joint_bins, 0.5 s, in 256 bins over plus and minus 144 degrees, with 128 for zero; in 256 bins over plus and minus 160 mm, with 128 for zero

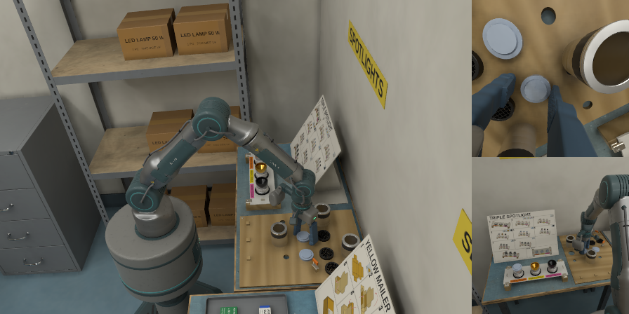R joints 11 38 101 4 46 -56, 561 -90 13, -8 7 -99, -66 74 10, 60. Torso joints 101. Base. Camera 389 -1159 1183, -2 80 -60, 99 -5 -10

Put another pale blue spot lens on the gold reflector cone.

128 128 128 128 128 128 124 128 128 128 128
